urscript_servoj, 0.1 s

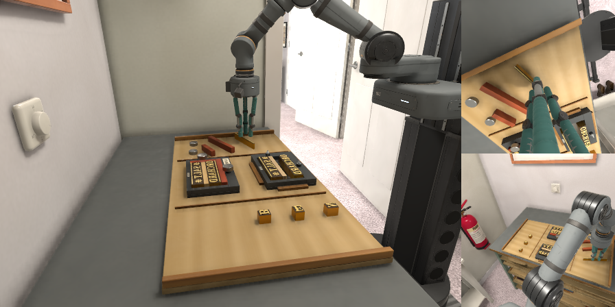R joints -12 32 47 91 -13 49 39, 604 -110 857, 0 0 -100, -95 -33 0, 26. Torso joints 755. Base. Camera 800 900 1182, -13 -92 -37, -99 15 -3
servoj([-0.2153, 0.5632, 0.8217, 1.5841, -0.2324, 0.8579, 0.6726])
rq_move(204)
set_torso([0.755])
set_base([0.000, 0.000, 0.0000])

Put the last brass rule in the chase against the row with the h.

servoj([-0.2159, 0.5630, 0.8261, 1.5821, -0.2316, 0.8547, 0.6745])
